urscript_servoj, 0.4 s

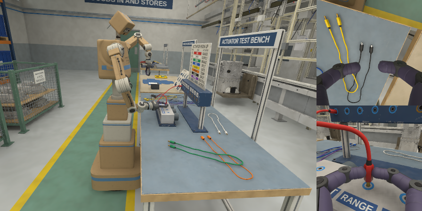R joints 21 47 -94 80 63 10 151, 430 -273 117, 90 43 -1, 43 -90 -2, 7, tips 0 -13 130, 0 11 130. L joints -41 130 31 131 -59 11 86, 293 362 240, 0 0 -100, -31 95 0, 25, tips 0 21 130, 0 -21 130. Torso joints 595. Base. Camera 212 -1613 550, 10 94 -32, 99 -9 5
servoj([0.3668, 0.8279, -1.6426, 1.3905, 1.0994, 0.1788, 2.6329]) # right
rq_move(240) # right
set_thumb([0.000, -0.013, 0.130]) # right
set_index([0.000, 0.011, 0.130]) # right
servoj([-0.7076, 2.2638, 0.5434, 2.2850, -1.0212, 0.1910, 1.5015]) # left
rq_move(204) # left
set_thumb([0.000, 0.021, 0.130]) # left
set_index([0.000, -0.021, 0.130]) # left
set_torso([0.595])
set_base([0.000, 0.000, 0.0000])

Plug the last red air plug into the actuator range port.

servoj([0.3618, 0.8174, -1.6379, 1.3715, 1.0989, 0.1832, 2.6395]) # right
rq_move(255) # right
set_thumb([0.000, -0.007, 0.127]) # right
set_index([0.000, 0.001, 0.124]) # right
servoj([-0.7086, 2.2648, 0.5436, 2.2834, -1.0208, 0.1916, 1.5010]) # left
